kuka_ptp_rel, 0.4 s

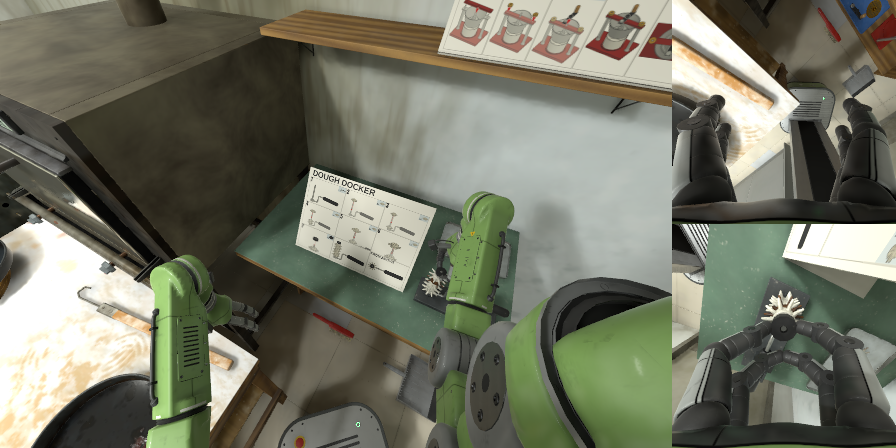R joints 36 -23 75 60 122 146 103, 395 -422 149, 0 1 -100, 96 -29 0, 22, tips 19 -19 146, 18 19 146, -18 4 141, -18 -6 142. L joints 1 -46 84 69 129 136 -142, 394 200 129, 0 0 -100, 0 -100 0, 126, tips 18 74 147, 18 -74 147, -18 -74 147, -18 74 147. Torso joints 826. Base. Camera 107 -20 809, 62 -15 -77, -24 -97 0

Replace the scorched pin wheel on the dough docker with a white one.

R: PTP_REL {A1 -1.47, A2 0.00, A3 5.52, A4 -8.43, A5 4.69, A6 -6.05, A7 -42.39}
R: GRIP(7.6)
R: SET_thumb({thumb_x -0.3, thumb_y -3.2, thumb_z 2.7})
R: SET_index({index_x 0.0, index_y 3.9, index_z 4.6})
R: SET_middle({middle_x 0.0, middle_y 4.4, middle_z 3.2})
R: SET_ring({ring_x 0.0, ring_y -4.3, ring_z 3.6})
